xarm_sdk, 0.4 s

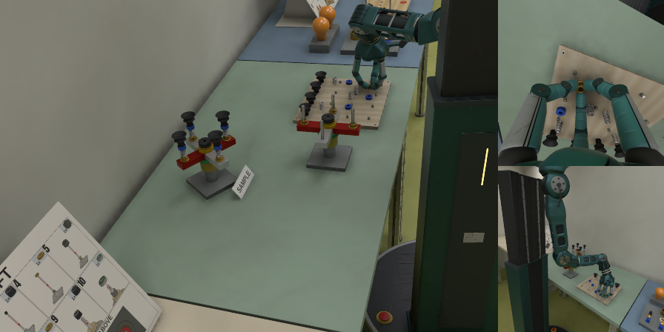R 329 209 27, 0 0 -100, -92 38 0, 12, tips 0 -14 152, 12 7 152, -13 8 152. Base. Camera -1213 316 877, 79 15 -59, 10 -99 -12
arm.set_servo_cartesian([329.0, 209.1, 26.9, 179.9, 0.0, -112.6])
arm.set_gripper_position(70)
arm.move_thumb(0.0, -14.5, 151.9)
arm.move_index(11.6, 6.7, 151.9)
arm.move_middle(-13.4, 7.7, 151.8)
base.move(0.0, 0.0, 0.0)

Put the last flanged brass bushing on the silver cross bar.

arm.set_servo_cartesian([329.0, 209.2, 28.9, 179.9, 0.1, -112.6])
arm.set_gripper_position(0)
arm.move_thumb(0.0, -11.3, 150.8)
arm.move_index(8.5, 4.6, 149.9)
arm.move_middle(-10.3, 5.7, 149.7)
